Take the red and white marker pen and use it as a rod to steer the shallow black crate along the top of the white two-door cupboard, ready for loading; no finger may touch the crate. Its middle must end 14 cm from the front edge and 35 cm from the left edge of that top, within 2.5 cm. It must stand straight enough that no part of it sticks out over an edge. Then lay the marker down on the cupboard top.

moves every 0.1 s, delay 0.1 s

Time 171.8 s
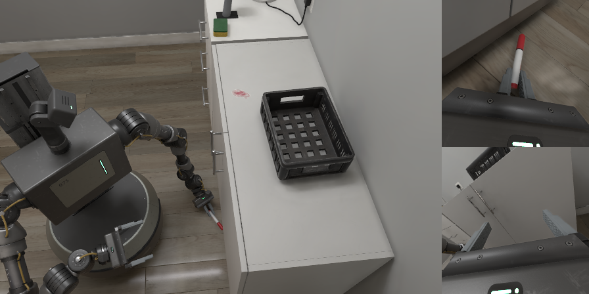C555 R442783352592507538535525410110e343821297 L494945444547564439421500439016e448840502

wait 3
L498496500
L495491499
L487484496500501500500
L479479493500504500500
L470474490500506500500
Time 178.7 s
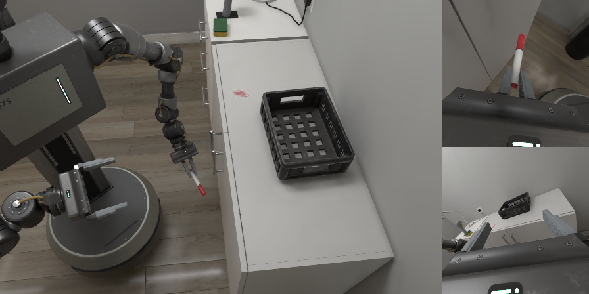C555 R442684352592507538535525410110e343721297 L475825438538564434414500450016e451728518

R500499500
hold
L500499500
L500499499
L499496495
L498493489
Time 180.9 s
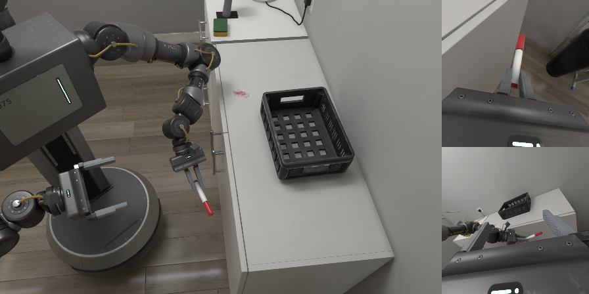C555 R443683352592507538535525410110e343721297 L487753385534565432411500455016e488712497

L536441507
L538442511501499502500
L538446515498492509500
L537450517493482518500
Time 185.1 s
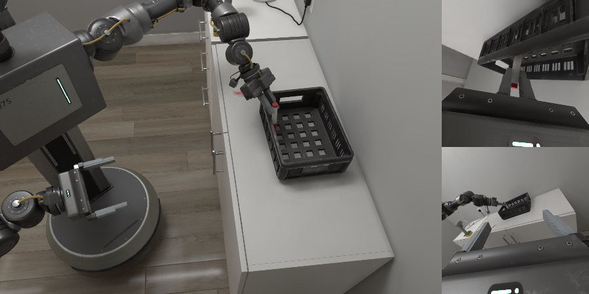C555 R442683352592507538536525410110e343721297 L547711434556568453565500576016e486656524

L466500488500510502500e496499504
L468500488500509501500
L473500489500508500500
L481500492500506500500
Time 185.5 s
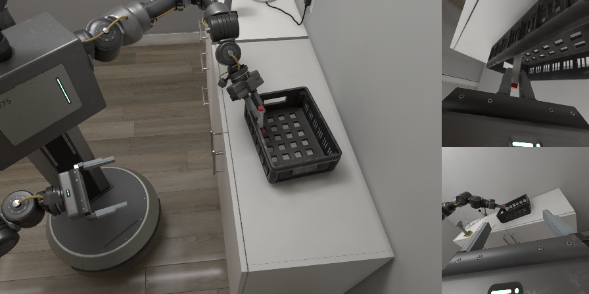C555 R442683352592507538536525410110e343721297 L535711429549569447573500568016e484656526

L488500495500504501500
hold
hold
L499499499
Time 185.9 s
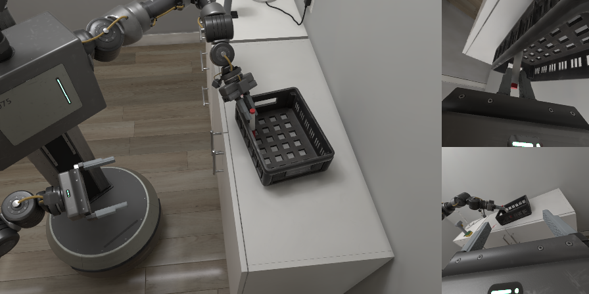C555 R442683352592507538535525410110e343721297 L529711427546569444577500564016e484656526

hold
hold
hold
L503500502
L507500506500499500500
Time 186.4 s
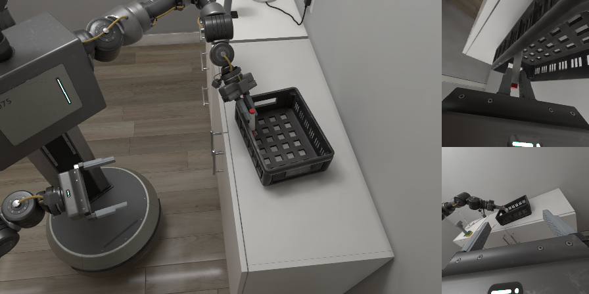C555 R442683352592507538535525410110e343721297 L529711427546569444577500564016e484656526

L512500514500495500500
L514500521501492500500
L516500531501488501500
L516500539502485501500
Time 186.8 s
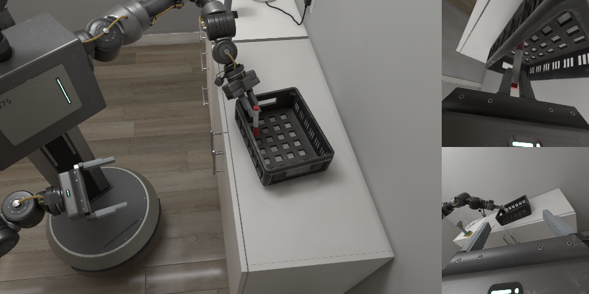C555 R442683352592507538535525410110e343721297 L533711431549569447574500568016e482654528

L514499543502485501500
L511499543501486500500
L507500539501490500500
L503500534500494500500
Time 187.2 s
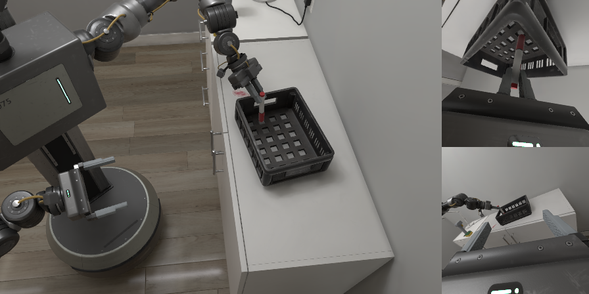C555 R442683352592507538536525410110e343721297 L539711448557571459559500581016e475648533

L499500527500497500500
L497500523500497500500
L496499525500496500500
L494500532501493500500
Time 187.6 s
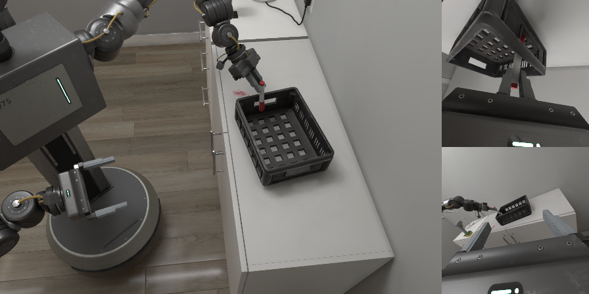C555 R442683352592507538536525410110e343721297 L539711459560571462553500585016e467643537

L492500540501491500500e473490513
L492500545500490500500
L493500549500489501500
L494500550500488501500
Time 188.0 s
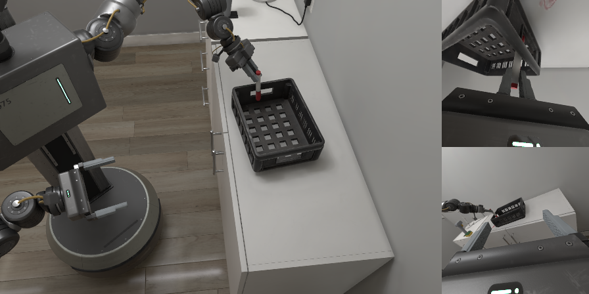C555 R442683352592507538536525410110e343721297 L537711474564571469544500590016e457639542

L494499550501487500500
L495499550501486500500
L497500548500486500500
L498500547499486500500
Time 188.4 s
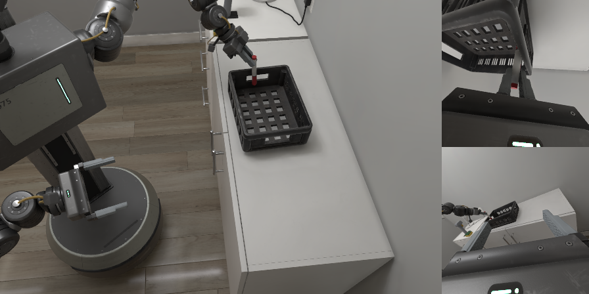C555 R442683352592507538536525410110e343721297 L534711494568571481527500596016e445634545

L499500541498487500500
L499500533499490499500
L500500522499493499500
L500500514500495500500
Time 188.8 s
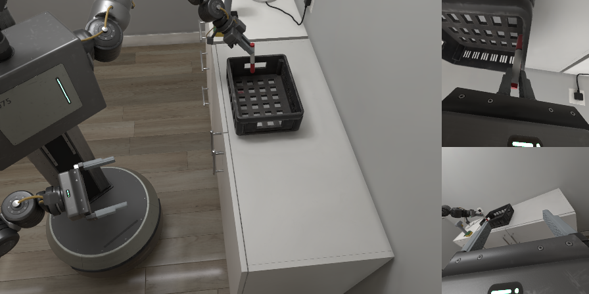C555 R442683352592507538536525410110e343721297 L534711510570571491511502599016e438633547

hold
hold
hold
L500495500
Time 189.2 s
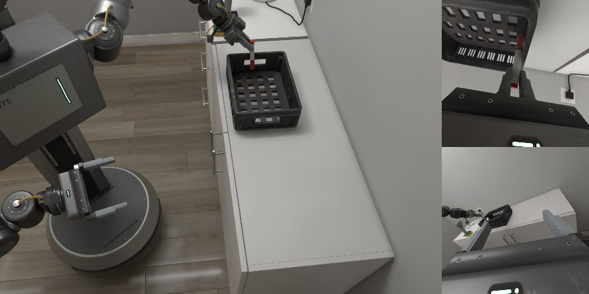C555 R442683352592507538535525410110e343721297 L534711513570571494506502600016e437633547

L500489499
L500478498
L500468497
L500457498501502500500
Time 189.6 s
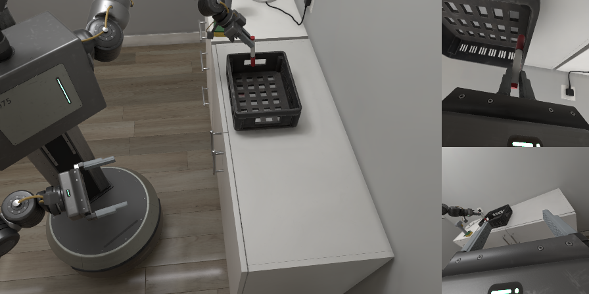C555 R443683353592507538535525410110e343721297 L534705513570571494506502600016e436630547

L499451501505505499500
L498451508515516498500
L497458514526526496500
L496474524532533495500
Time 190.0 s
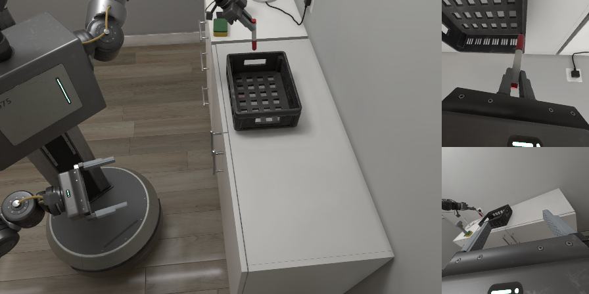C555 R442683352592507538535525410110e343721297 L533687515571570494520488597016e430620543

L495492531535535495500
L495511534537536495500
L495523531538536495500
L496531525537535495500
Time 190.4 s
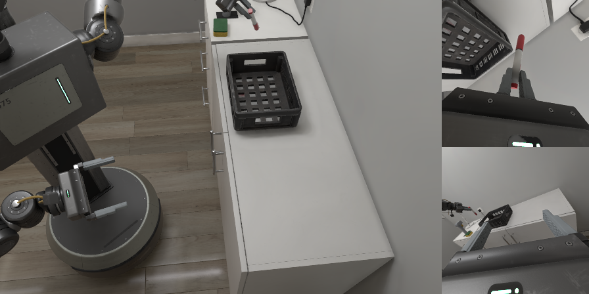C555 R442683352592507538536525410110e343721297 L531685526572569493558446561016e423618543

L496534520537535495500
L497536517538535495500
L497537516538535494500
L498537513538534494500
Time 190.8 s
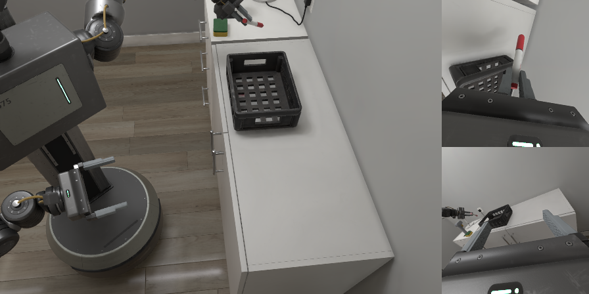C555 R442683352592507538536525410110e343721297 L530699534573568493568426495016e422623546

L497538512539535495500
L498538510538534495500
L498539508538534495500
L499540506539534494500
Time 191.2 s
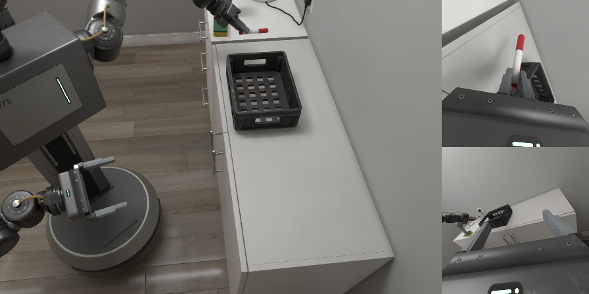C555 R442683352592507538536525410110e343721297 L529714539575566493544442432016e426630548

L499540505539533494500
L499540505537531494500
L499540503532527495500
L499538502522518497500
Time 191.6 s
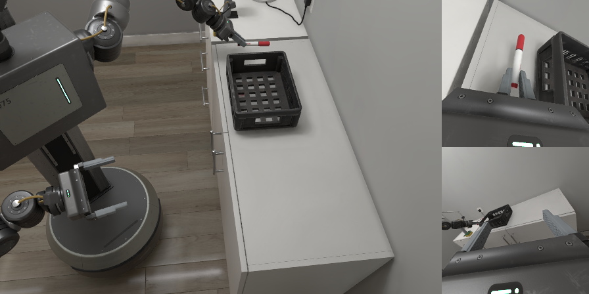C555 R442683352592507538535525410110e343721297 L529730541577564493503485401016e433637549

L499535501511510499500
L500526500504503500500
L500518500
L499510500
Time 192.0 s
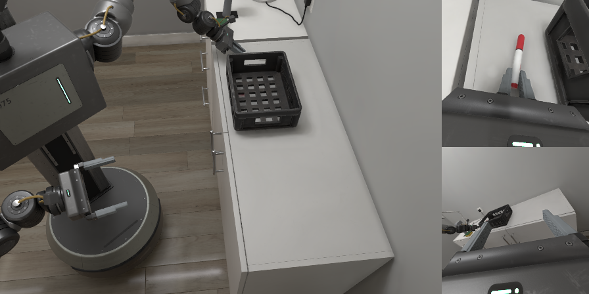C555 R443683353592507538535525410110e343721297 L529743541577564493490500400016e439646550

L499504500500500500534
hold
hold
hold
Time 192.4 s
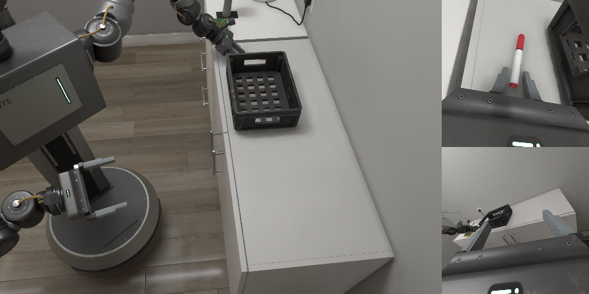C555 R442683352592507538535525410110e343721297 L529745541577564493490500400038e440648550

hold
hold
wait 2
L500494500
L499486500
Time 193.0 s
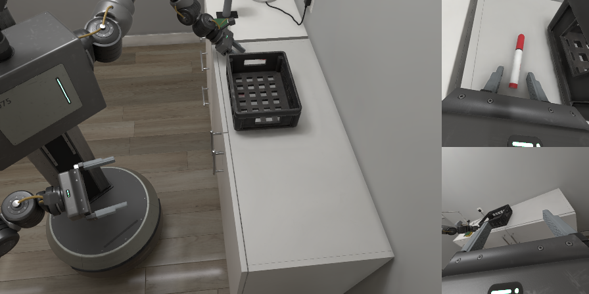C555 R442683352592507538535525410110e343721297 L529745541577564493490500400050e440648550

L494472502
L489461504500500500540
L481453506500500500540e469463497
L477451507500500499540e465462495
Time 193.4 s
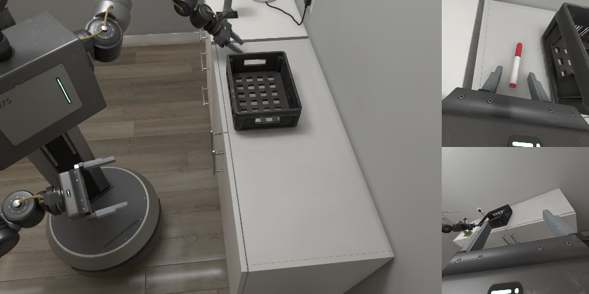C555 R443683352592507538535525410110e343721297 L526733543576564493491500400061e436640549

L474454509500500500540e465462492
L475460509500501500528e469466490
L481471507e482471489
L487482504e495477490
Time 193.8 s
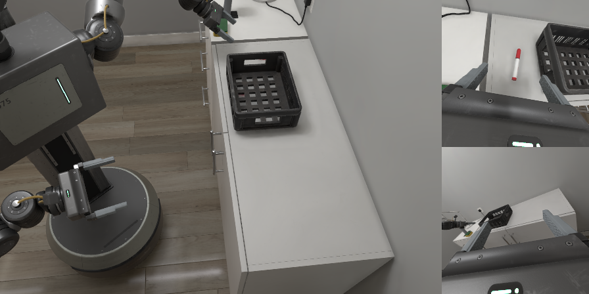C555 R442683352592507538535525410110e343721297 L516716546577564493490501400110e422625547

L494492502e502486493
Le502495497
hold
hold
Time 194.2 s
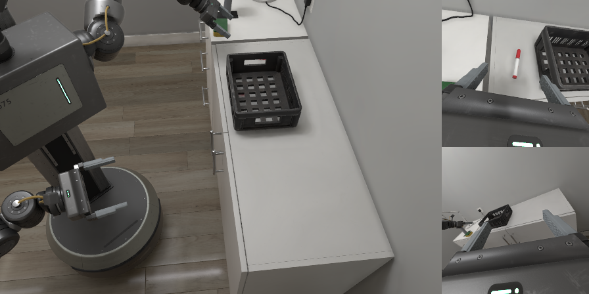C555 R443683352592507538535525410110e343721297 L514713547577564493490501401110e421619544

hold
hold
hold
hold
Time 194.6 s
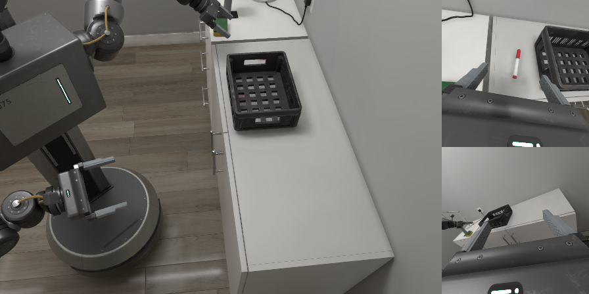C555 R442683352592507538535525410110e343721297 L514713547577564493490501401110e421619544

hold
hold
hold
hold
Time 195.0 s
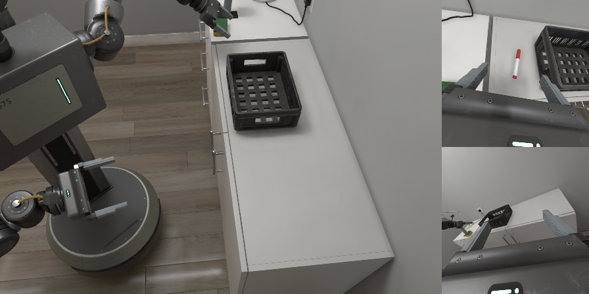C555 R442683352592507538535525410110e343721297 L514713547577564493490501401110e421619544

done
